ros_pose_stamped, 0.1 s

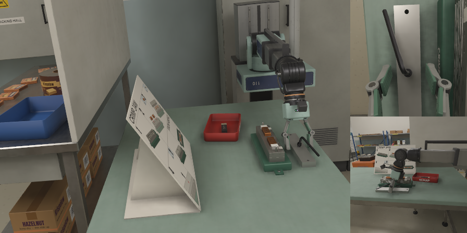R 879 -75 22, 35 0 -94, -1 -100 0, 58. Base. Camera 2011 -414 557, -94 -3 -34, 0 100 -9
pose: {position: {x: 0.8786, y: -0.0752, z: 0.0220}, orientation: {x: 0.984, y: -0.006, z: 0.177, w: 0.000}}
gripper: {position: 0.0578}
base: {forward: 0.0000, left: 0.0000, turn_left: 0.000}

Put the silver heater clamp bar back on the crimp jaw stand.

gripper: {position: 0.0178}
